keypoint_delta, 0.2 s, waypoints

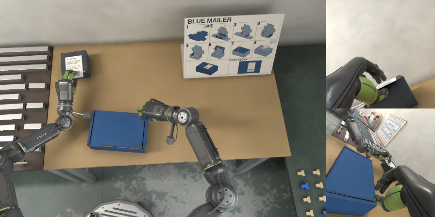R -72 1153 394, -32 94 13, -87 -35 35, 8, tips 15 35 124, 24 58 125, 6 59 125, -10 41 66, -22 39 60. L -403 1210 610, 10 45 89, 9 89 -46, 16, tips 15 -31 124, 23 -62 126, 6 -63 125, -10 -40 66, -22 -39 60. Base. Camera 1290, 0 94 35, 100 0 0

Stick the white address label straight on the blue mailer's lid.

R500500500504502499496499502t500500500i500500500m500500500r500500500l500500500 L500500500499492504501507496t500496500i500506500m500505500r500500500l500500500 B500500500
